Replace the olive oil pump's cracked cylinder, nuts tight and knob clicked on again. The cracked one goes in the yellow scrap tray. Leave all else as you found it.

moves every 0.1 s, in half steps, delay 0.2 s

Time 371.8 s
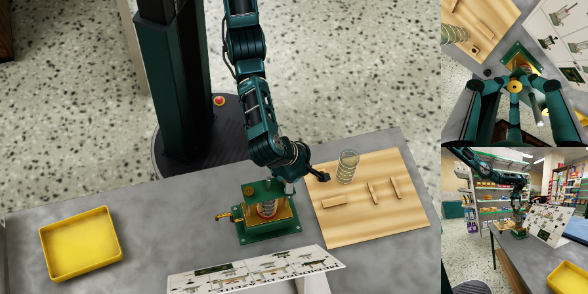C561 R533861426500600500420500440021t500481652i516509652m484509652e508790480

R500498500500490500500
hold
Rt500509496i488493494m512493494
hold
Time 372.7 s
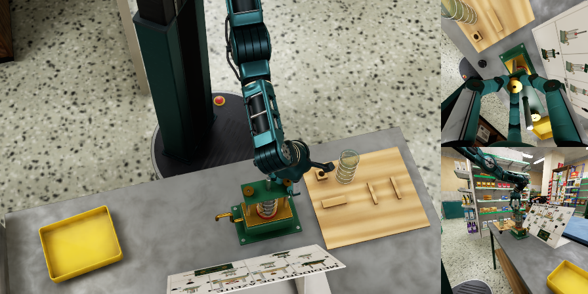C561 R533861426500600500430500428024t500480652i518510652m482510652e509785476

R501500499501554501500t500498499i502501499m498501499
R500502500500582500500t500497500i503502500m498501500
R500500503500600500500t500497500m498501500
R499500504500610500500
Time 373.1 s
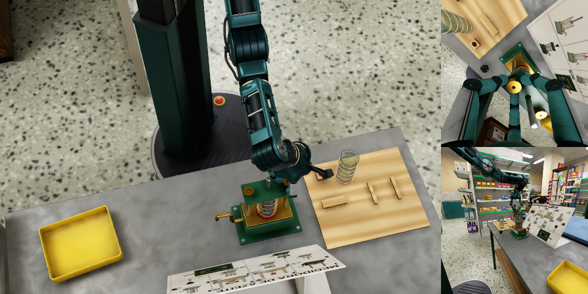C561 R533861426500600500411500455029t500477652i520511651m480511652e507794483

R500500503500614500500
R501500501499606499500t500502501i499499501m501499501
R503500500499566499500t500503501i497498501m503498501
R501500501500524500500t500504500
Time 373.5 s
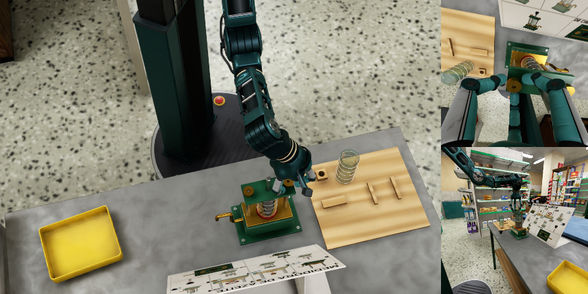C561 R533860426500600500405500532033t500475652i521512652m479512652e505806496

Rt500505500i495497500m505497500
R499502501500502500500t500505498i494497497m506497497
R499502501500500500500t500509496i488493494m512493494
R500502500500490500500t500509495i487492492m513492492
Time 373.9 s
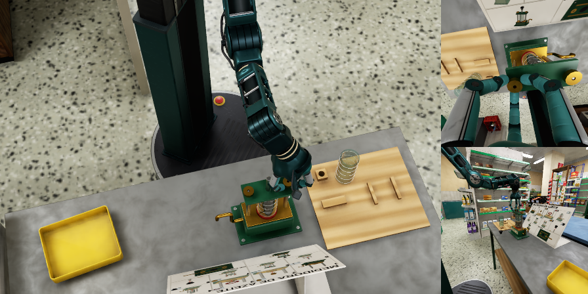C561 R533860426500600500409500542025t500480652i518511653m482510653e505808498

R500500500500452500500t500509496i487493493
R499500501500414500500
R500500500500392500500t500509496
R500498500500388500500t500511495i485492492m514492492
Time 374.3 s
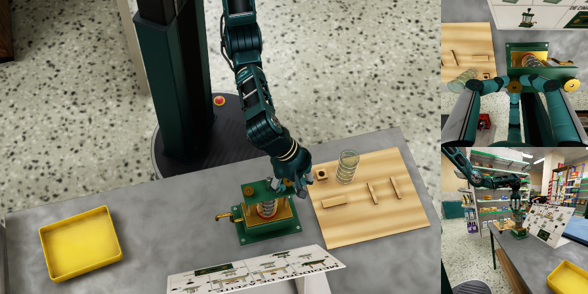C561 R533861426500600500401500512022t500481651i517510652m483510652e505804493

R500498500500394500500t500512494i484491491m516490491
R500500500500402500500t500513494i483490490m517490490
R500498500501428501500t500506498i491495496m509495496
R500498500501466501500t500499500i500500501m500500501
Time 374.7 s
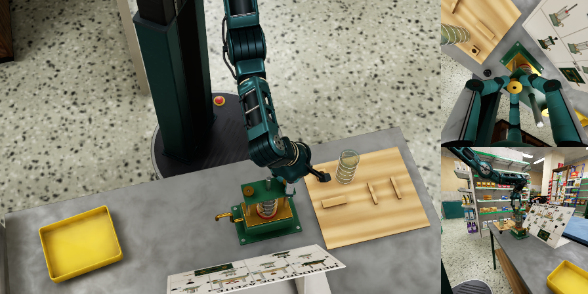C561 R533861426500600499415500447021t500482651i516509651m483510651e507794483

Ri501501500m499500500
R499498501500498500500t500498500i501501500m499501500
R499500499500518500500t500498500i502501499m499501499
R499500499500554500500t500497500i502501500m498501500
